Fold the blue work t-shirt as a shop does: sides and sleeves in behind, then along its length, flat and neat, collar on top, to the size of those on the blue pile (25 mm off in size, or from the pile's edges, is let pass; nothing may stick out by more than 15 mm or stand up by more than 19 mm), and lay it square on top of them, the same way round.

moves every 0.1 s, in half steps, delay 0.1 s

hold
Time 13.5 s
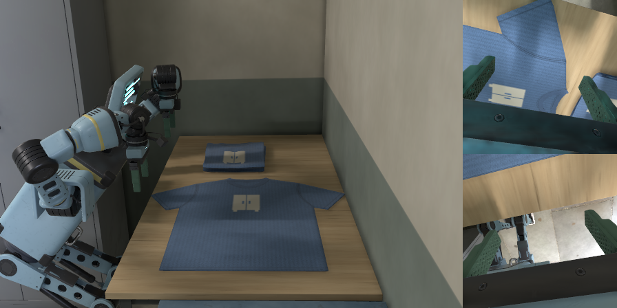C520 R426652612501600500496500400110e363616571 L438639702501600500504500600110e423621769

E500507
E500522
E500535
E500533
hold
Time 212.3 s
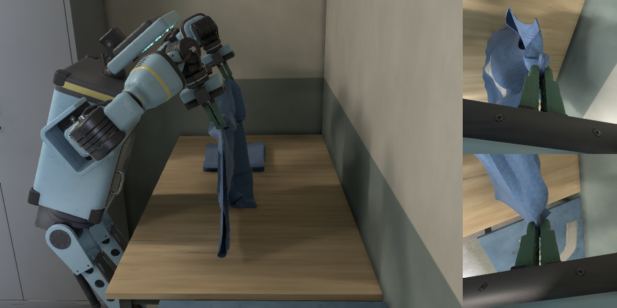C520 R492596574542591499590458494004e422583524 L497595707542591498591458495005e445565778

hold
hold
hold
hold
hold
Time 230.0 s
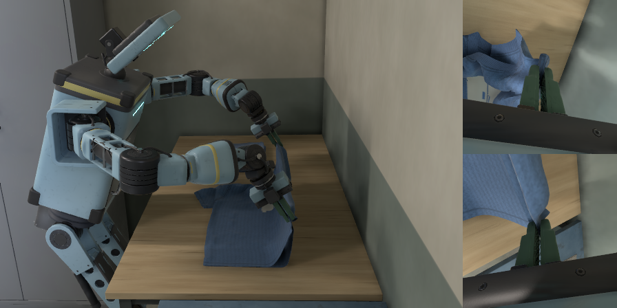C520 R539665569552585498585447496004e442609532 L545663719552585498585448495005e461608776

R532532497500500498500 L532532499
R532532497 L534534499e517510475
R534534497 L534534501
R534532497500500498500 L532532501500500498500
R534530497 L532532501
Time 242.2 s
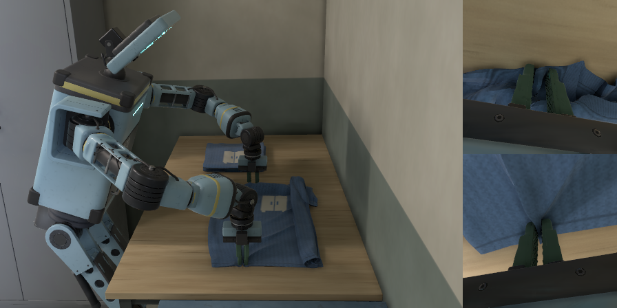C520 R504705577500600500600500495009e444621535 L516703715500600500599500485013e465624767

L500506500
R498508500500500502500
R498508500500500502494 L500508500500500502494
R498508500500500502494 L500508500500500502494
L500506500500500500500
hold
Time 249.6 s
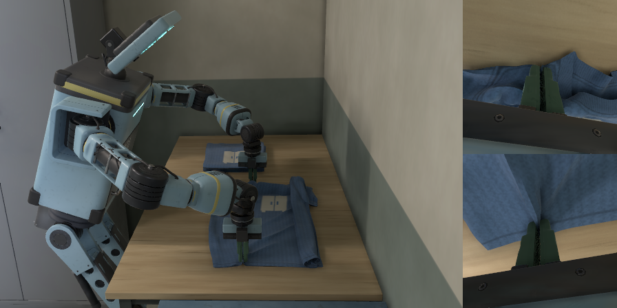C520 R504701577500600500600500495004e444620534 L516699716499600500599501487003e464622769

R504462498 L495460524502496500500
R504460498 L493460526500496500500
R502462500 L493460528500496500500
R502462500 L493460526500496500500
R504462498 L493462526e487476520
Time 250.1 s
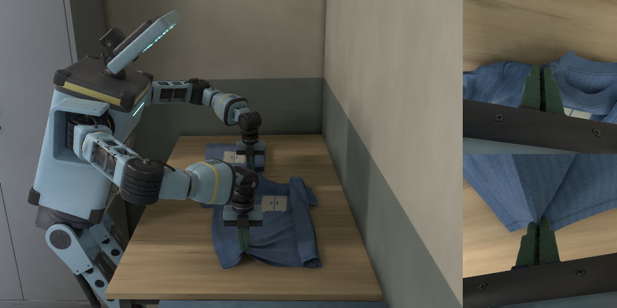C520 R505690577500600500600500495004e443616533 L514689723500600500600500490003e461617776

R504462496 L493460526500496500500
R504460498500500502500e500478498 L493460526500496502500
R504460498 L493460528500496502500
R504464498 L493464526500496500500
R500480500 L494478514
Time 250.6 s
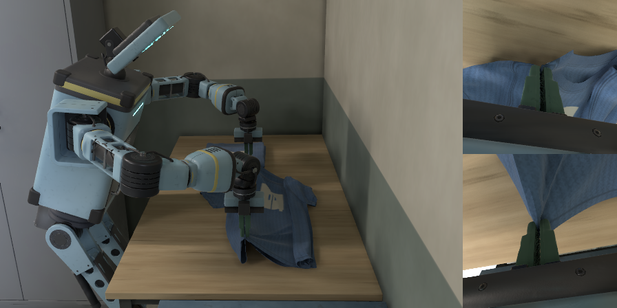C520 R506679576500600500600500495004e443611532 L512678730499600500600501494003e456611782

R500492500
L500502500
hold
hold
hold
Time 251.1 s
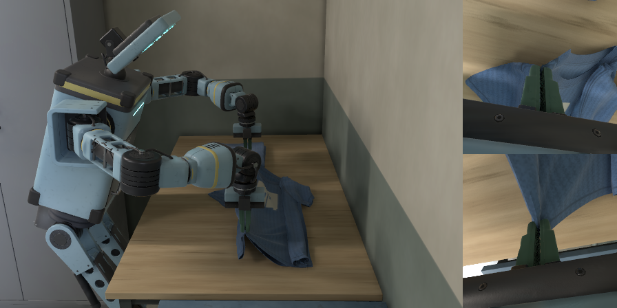C520 R506676576499600500600501495004e442610532 L512675732500600500600500495003e455610783

L500500500
hold
hold
hold
hold
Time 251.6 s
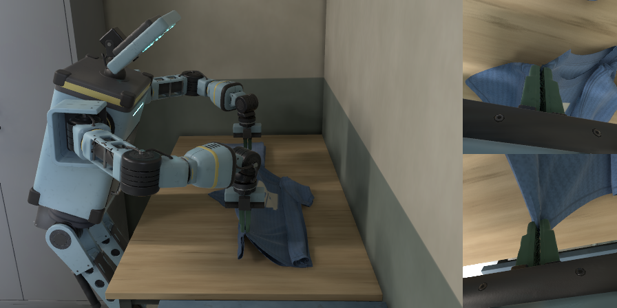C520 R506676576499600500600501495004e442610532 L512675732500600500600500495003e455610783

hold
hold
hold
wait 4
R510478496500500494500 L510478500500500494500
R520456491500500490500 L522456501500500490500
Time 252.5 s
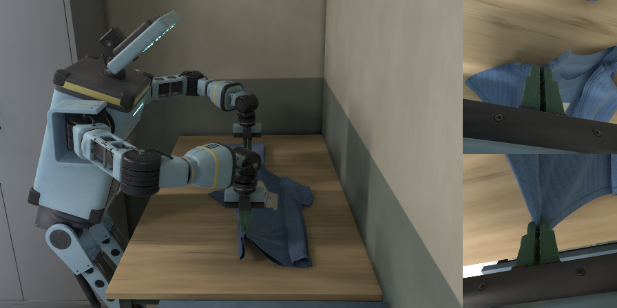C520 R506677576499600500600501495004e442610532 L512675732500600500600500495003e455610783

R524448491500500488500 L526446501500498488500
R526450491500500488500 L524450499500498488500
R526450491500500488500 L524450499500500488500
R526448489500500488500 L526448499500500488500e502476498
R524448489500500488500 L526448499500500488500e504474496
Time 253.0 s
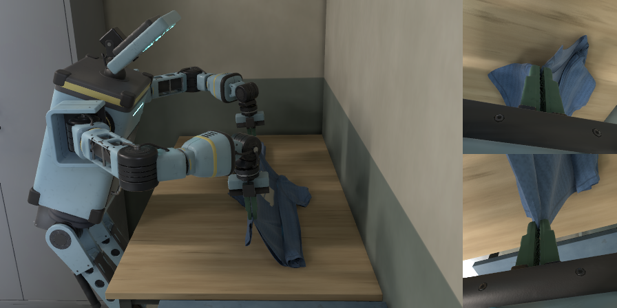C520 R512664574510600500599490495004e441607531 L518662732510600500599490495003e455606784

R524450489500500488500 L526448499500500488500
R524450491500500488500e498478500 L526448501500500488500
R526448491500500488500 L526448501500500488500
R526448491500500488500 L524450501502500488500
R526452491500500488500 L524452501502500488500
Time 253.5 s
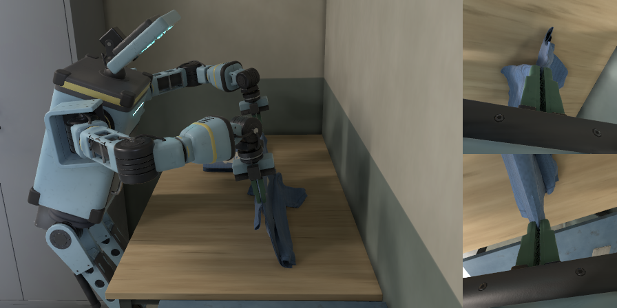C520 R519649571521598500598479495004e441601531 L525648731521598499598479495003e455600783

R526450493500500486500 L528450499500500488500
R528452497500500486500 L530452499500500488500
R530454499498500488500 L530454499500500488500
R530456499498500490500 L530454499500500488500
R530454499500500488500 L530456501500500488500
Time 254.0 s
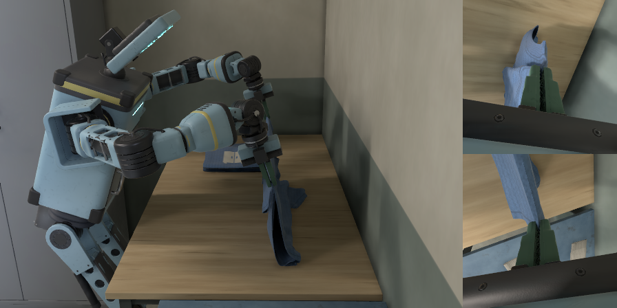C520 R526637570532595499595468495004e442598532 L532635731531595499595469495003e456596781

R530454497500502488500e506480508 L530454501500498488500
R528454497500502488500 L528454499500500488500e506480490
R528454499500500488500 L528456499500500488500
R530452499500500486500 L530452499500500486500
R530456499500500488500 L530456499500500488500
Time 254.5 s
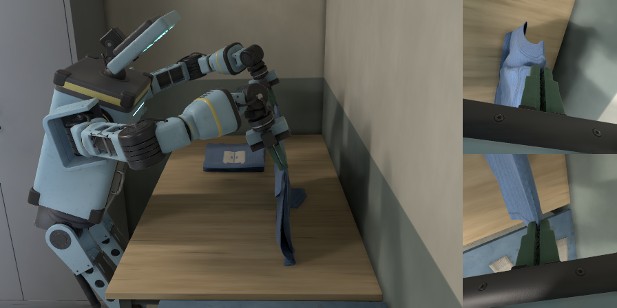C520 R534624569541591499591459495003e445593535 L540622731541591499591459495003e458591778

R530454499500500488500 L530454501500500488500
R530454497498500488500 L528454501500500488500
R530452497498500488500 L528454499500500488500
R528454499500500488500 L530454499502498488500
R528454499500500488500 L530454501502498488500
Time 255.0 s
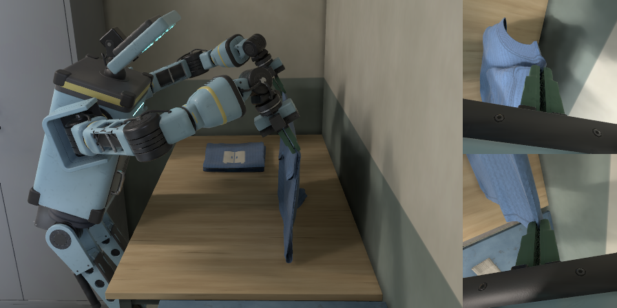C520 R542612569551586498586449496003e448590539 L548610731551586498586449495003e460588774

R530454497500500486500 L530454499500500488500
R530452497500500486500 L528454499500500488500e505480484
R528452499500500488500e509480518 L528452499500500488500e505478484
R528452499500500488500e509478520 L528452501500500488500e507480484
R528452499500502488500e511478520 L528454501500500488500
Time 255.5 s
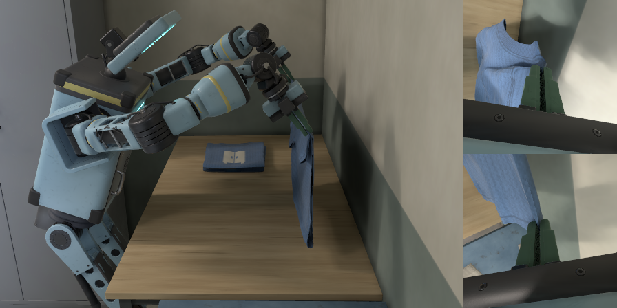C520 R550599569560580499580440496003e451586543 L556598730559580498580441495003e462583769

R530454497498502488500 L530456501500500488500
R528456499498500488500 L528456499500500488500
R516472499500500492500 L516470499
hold
R500498498
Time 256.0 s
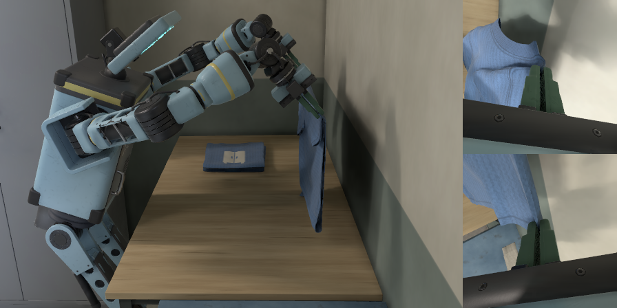C520 R557588569567575498574433496003e454581548 L563586730566575497575434496003e464579764

L500500502
hold
hold
hold
hold
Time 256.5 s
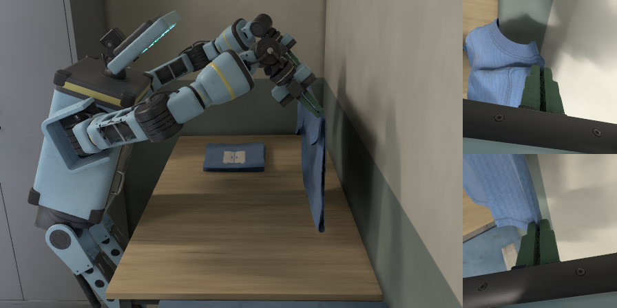C520 R557588569567574498574433496003e454581548 L563586730566575497575433496003e464579764

L500500500
hold
hold
hold
hold
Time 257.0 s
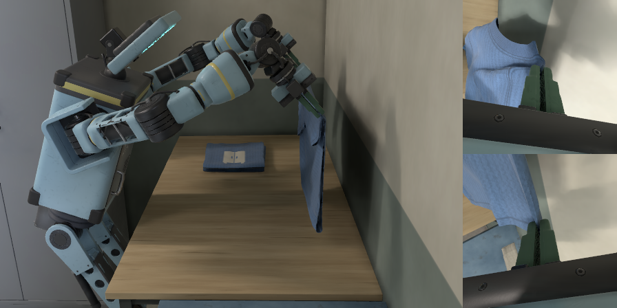C520 R557588569567574498574433496003e454581548 L563587730566575497575434496003e464579764

hold
hold
hold
hold
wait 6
R496516500500500500500 L498516500
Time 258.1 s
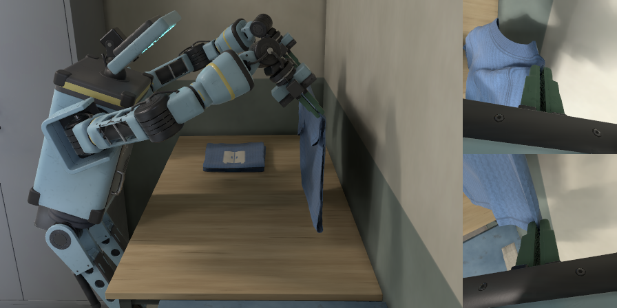C520 R557588569567574498574433496003e454581548 L563587730566575497575434496003e464579764

R494534500500500502500 L494534500500500502500
R494542498500500504500 L492542500500500504500
R494540500500500506500 L492538500500500504500
R492540500500500506500 L494540500502498504500
R492540498500500504500 L494540500500498504500e496508510
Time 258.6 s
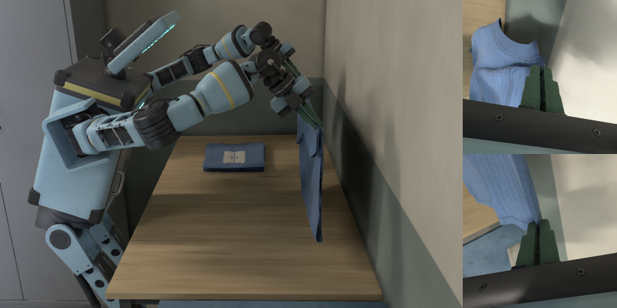C520 R556597569564577498576436496003e453585545 L561596730564576498576436496003e464583767

R492540498500500504500 L492540500500500504500
R492540500500502504500 L490538500500500504500
R484542501500502506500 L482542501500500504500
R476538501500500506500 L476538501500500504500
R470538501500500506500 L470536503500500506500
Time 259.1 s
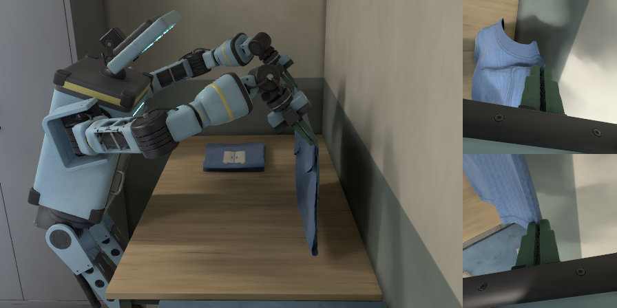C520 R552608569561579498579439495003e451589542 L558607730561579498579439496003e463587771

R468540499500500504500e477510475 L468536501500500506500
R470540499500500504500 L470538501500500506500
R470540501500500506500 L470540501500500506500
R470538501500500506500 L470538501500500506500
R470538501500500506500 L470538501
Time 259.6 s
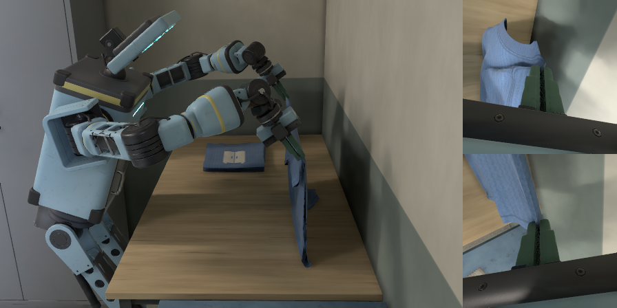C520 R544619569557582498582443495003e446593536 L550617730557582498582443496003e459591777

R470540501500500506500 L470540501500500504500
R470540501500500506500 L470540501500500506500
R470540501500500506500 L472538501500500506500
R470538501500500506500 L470538501500500506500e486504514
R470538501500500506500 L470538501500500506500
